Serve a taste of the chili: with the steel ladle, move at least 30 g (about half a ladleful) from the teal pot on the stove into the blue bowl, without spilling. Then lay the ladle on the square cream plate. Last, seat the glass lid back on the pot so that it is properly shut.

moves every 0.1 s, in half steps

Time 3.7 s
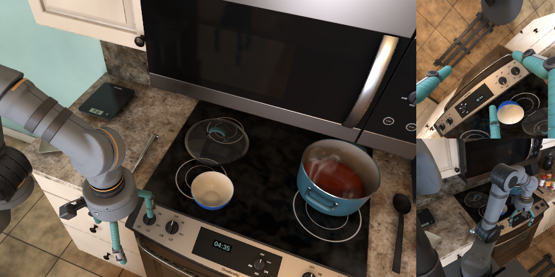C547 R456680338500600501407500538128e407577351

hold
B500498501
B500491504
B500482508
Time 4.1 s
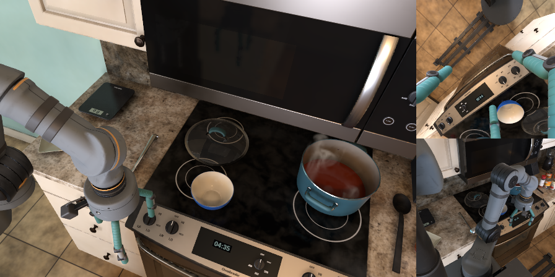C547 R457680338501600500407500537128e408577351

B500473512
B500464516
B499457520
B498451523
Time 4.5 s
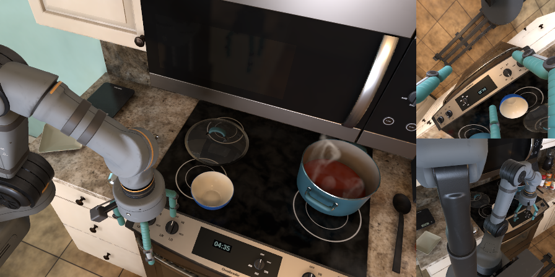C547 R473680338500600500405500532128e421577348

B498445525
B496440527
B494437529
B493434531
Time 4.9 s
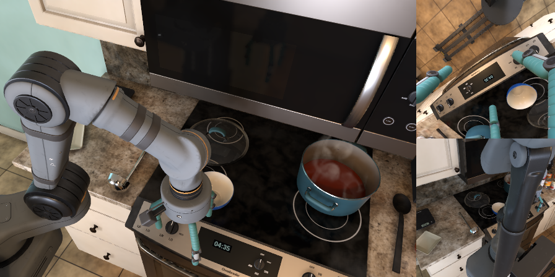C547 R497680337500600500403500524128e443577344

B492434532
B490434532
B488435531
B487438530
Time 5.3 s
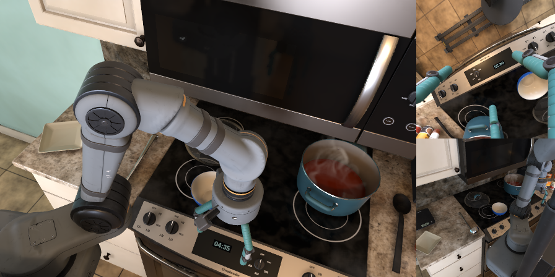C547 R522680337500600500401500514128e468577338

B486441528
B486446526
B487451524
B488458522
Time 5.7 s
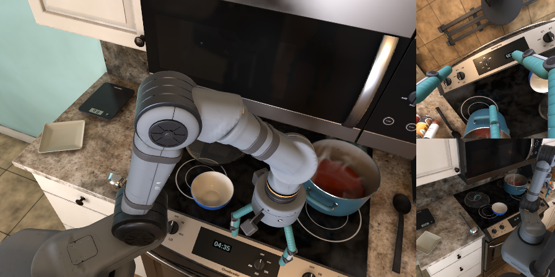C547 R542680336500600501400500506128e488577333

B488465519
B490472515
B493479511
B495487507
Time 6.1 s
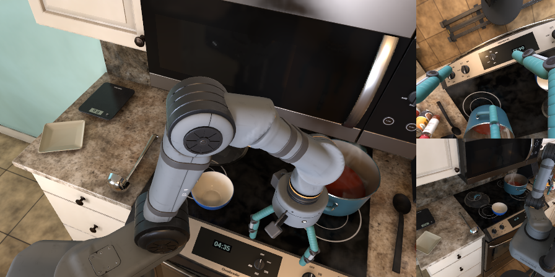C547 R551680336500600501400500502128e499577331

hold
hold
hold
hold
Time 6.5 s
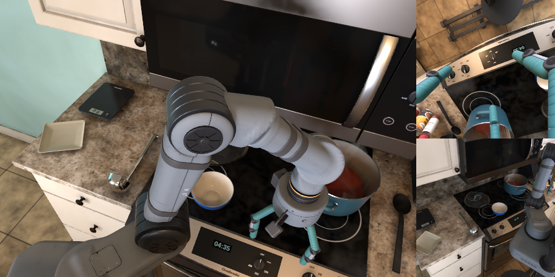C547 R551680336500600501400500502128e500577330

hold
hold
hold
hold
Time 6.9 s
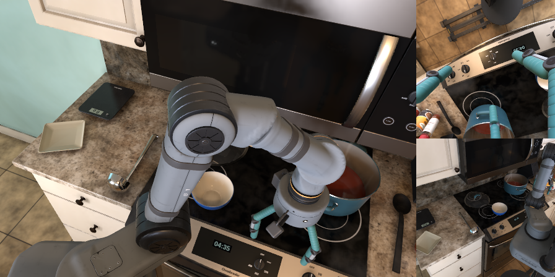C547 R551680336500600501400500502128e500577330

R483506519499500498460
R465512540500502494460
R445518562499504490460
R430524578499504490460
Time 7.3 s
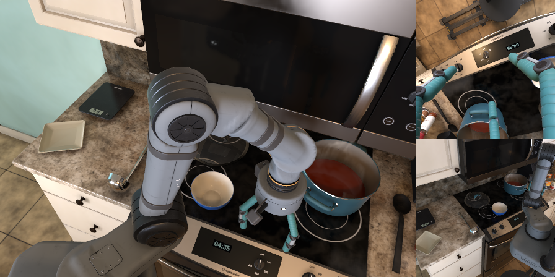C547 R543683346505600500400505504111e493576335

R423530587500504487460
R423532587500504487460
R421534587500504489460
R421536589500504489466
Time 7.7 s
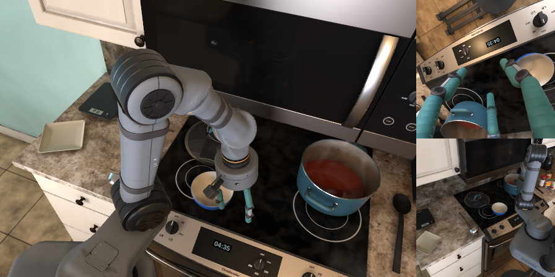C547 R528690363513599499401513506079e480575345

R421538589500504489500
R421540589500504489500e445516579
R421544587500504489500e440524583
R421546587500504487500
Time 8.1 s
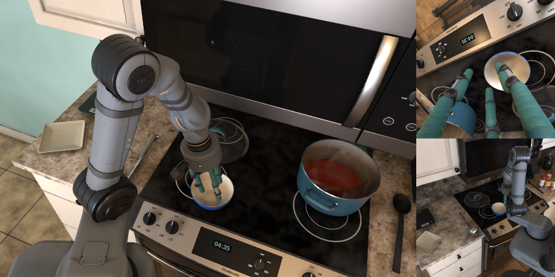C547 R508700385522597497403522509054e469579362

R426544584500504489500
R432542577501504491500
R445536562501504491500
R461526546
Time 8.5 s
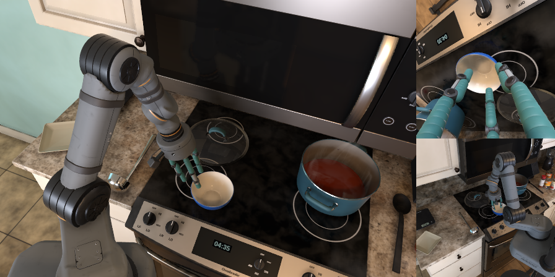C547 R495709401529596496405529511054e458587377

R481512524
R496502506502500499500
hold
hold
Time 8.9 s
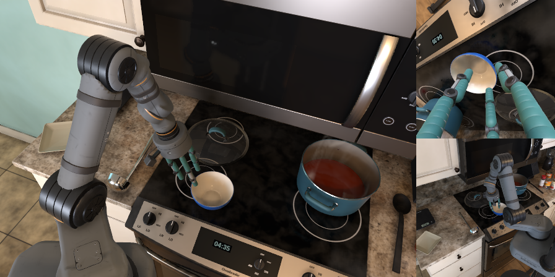C547 R493710402529596496405529511054e456589379

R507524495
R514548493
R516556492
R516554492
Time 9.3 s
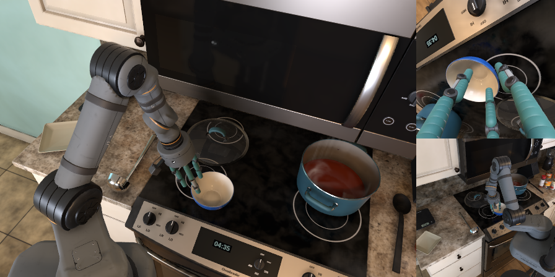C547 R496718401529596496405529511054e460594383

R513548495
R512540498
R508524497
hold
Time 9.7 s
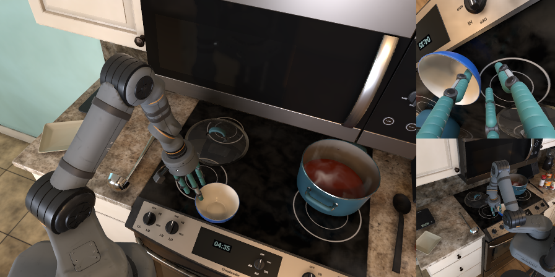C547 R498727400529596496405529512054e463602385

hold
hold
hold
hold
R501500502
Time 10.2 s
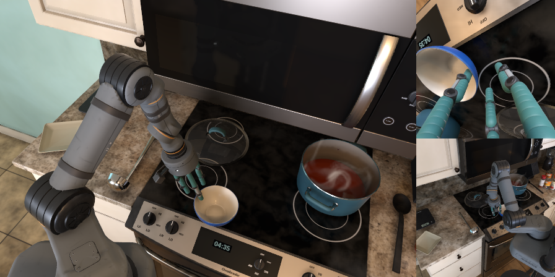C547 R498727400529596496405529511054e462602384

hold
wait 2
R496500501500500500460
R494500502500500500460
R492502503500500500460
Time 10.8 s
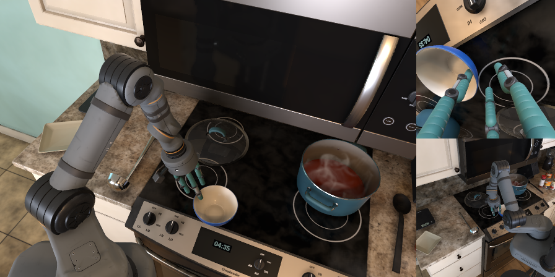C547 R498727400529596496405529511049e462602385

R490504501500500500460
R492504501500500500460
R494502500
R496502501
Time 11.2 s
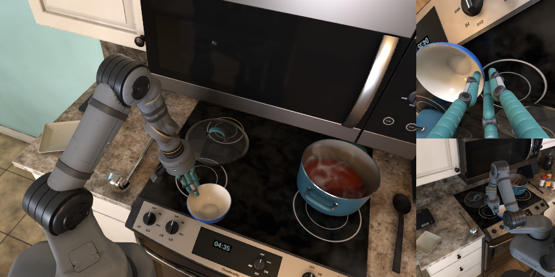C547 R496727401529596496405530511019e460602385

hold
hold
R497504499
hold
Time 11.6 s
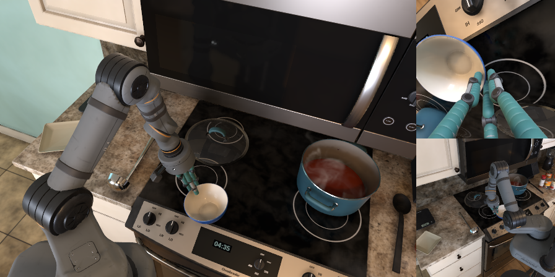C547 R496727401530595496405530510015e460602385

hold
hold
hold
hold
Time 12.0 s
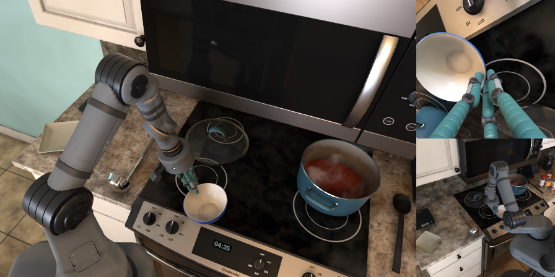C547 R496727401531595495405531509013e460602386

hold
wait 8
R501506496505504515500
R505504496505504526500
R509504495504506530500
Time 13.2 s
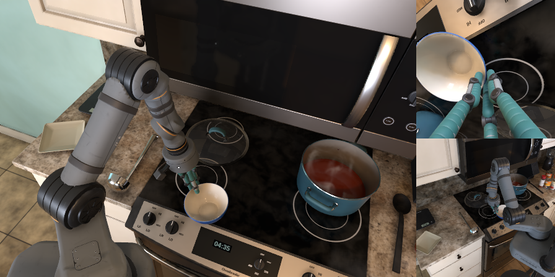C547 R497726402522597496403522509013e466600387

R511506494504506530500
R507506491504506530500e601486503
R507504489504506528500
R502504489504506524500
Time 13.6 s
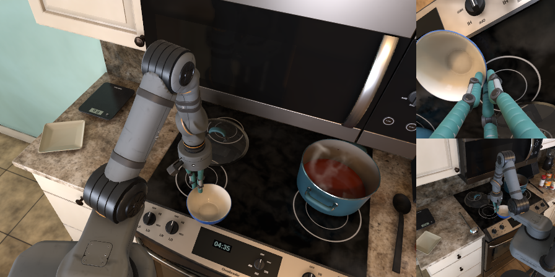C547 R501725402505600496401505509012e484596388

hold
hold
hold
hold
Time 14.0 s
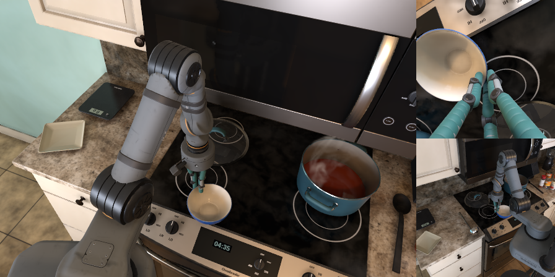C547 R501725402503600497400503508012e487595387

hold
hold
hold
hold
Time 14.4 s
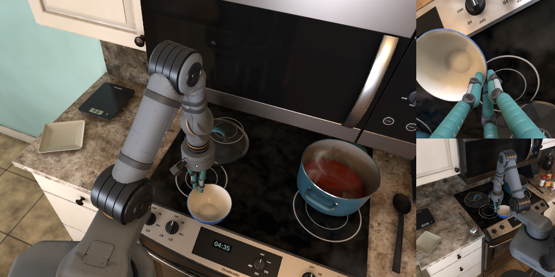C547 R501725402503600497400503509012e487595387

hold
hold
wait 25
R499500498500500500500
hold
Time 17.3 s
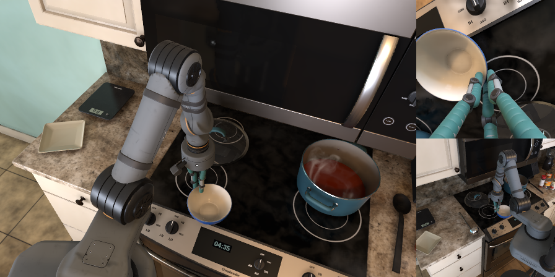C547 R501724402504600496400504507011e487595387

hold
hold
hold
R500500500500500500500
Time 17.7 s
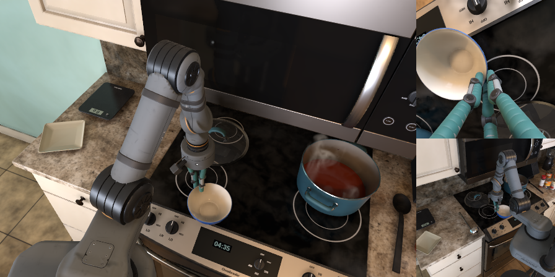C547 R501724402504600496400504507010e486595387

hold
hold
hold
R500500500500500500500
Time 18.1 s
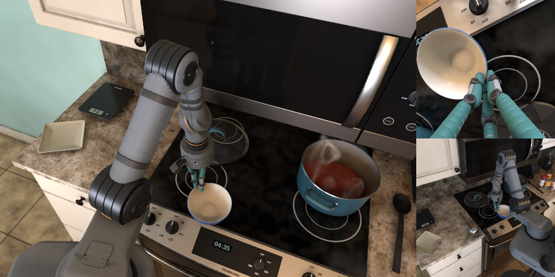C547 R501724402505600494400505507009e485595388

hold
hold
hold
hold
R499504503505500502534
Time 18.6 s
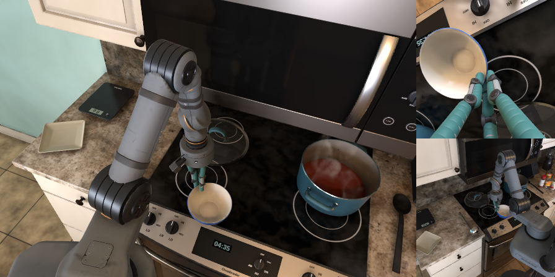C547 R501723402506600492400506506009e485595388

hold
R501504502
hold
hold
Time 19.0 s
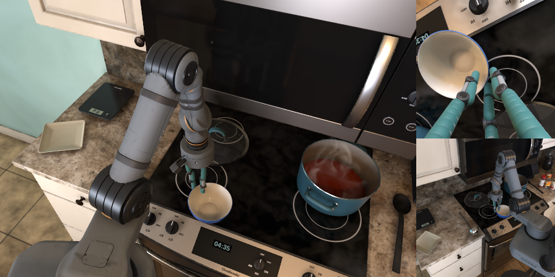C547 R501724402505600494400505506031e485595388

hold
hold
hold
hold
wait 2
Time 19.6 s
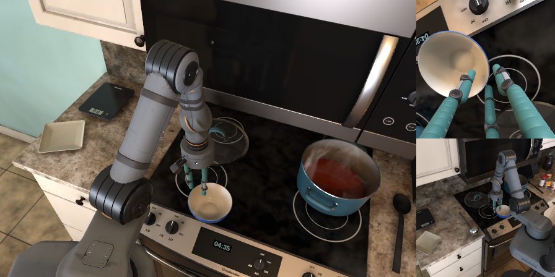C547 R501724402505600495400505506043e486595387

hold
hold
R499502498
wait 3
R490512491495490498500
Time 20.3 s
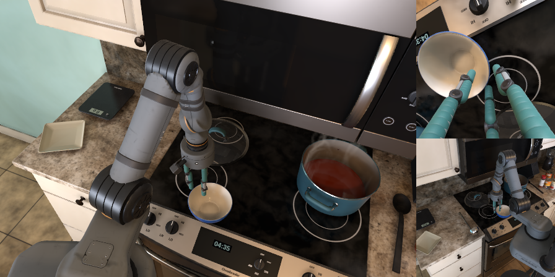C547 R501724402505600495400505506043e486595388

R481524483492478496500
R480522486490474495500
R486512490489472493500
R488512489489472493500
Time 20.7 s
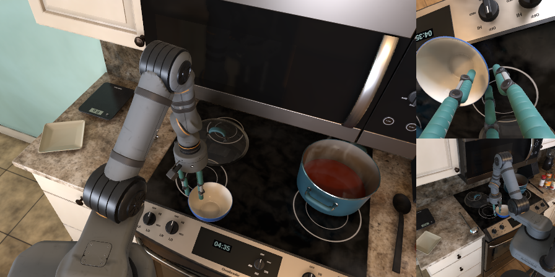C547 R498727399510599489401508487043e481598392

R490514489489472493500
R491512486488474491500
R492510484488474489500
R493508486490474489500
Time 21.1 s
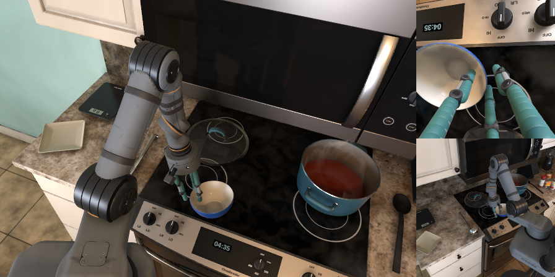C547 R495730397519597485407512466043e474601395

R493506487492476490500
hold
R499502498497496499500
R502500499
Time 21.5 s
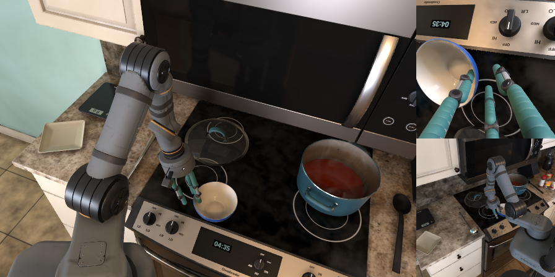C547 R494730395525595483412515456043e470602397

hold
hold
R508496497500488500500
R517492494501476502500
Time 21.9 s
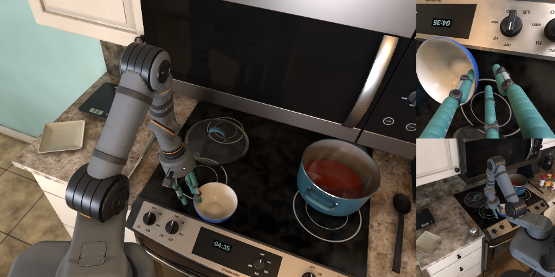C547 R495730395525595484414515452043e470601396

R517490494501472502500
R514492497502476499500
R508496499500486500500
R502500499500496500500
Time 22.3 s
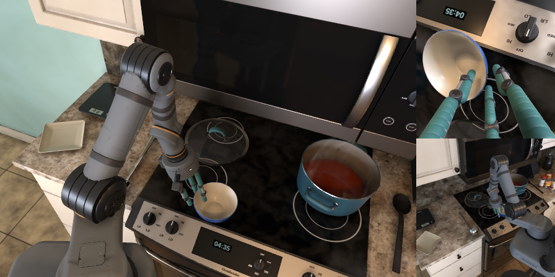C547 R498728394526596489423514438043e472599392

hold
hold
R500500500500500500460
R500500500500500500460
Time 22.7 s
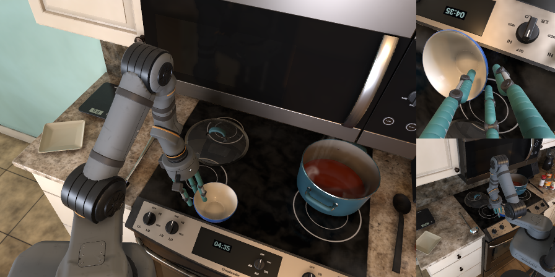C547 R498728394527596489423514438042e472600392

R501500502500500500460
hold
hold
hold
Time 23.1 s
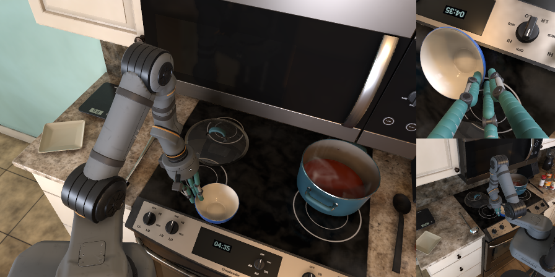C547 R498728394526596489423514438019e472600392

hold
hold
hold
hold
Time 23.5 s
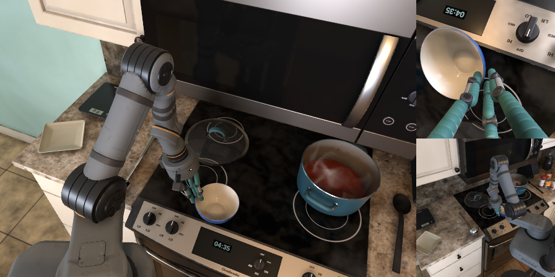C547 R498728394526596489423514438018e472600392

hold
hold
R504480501500498500500
R513464502500494500500
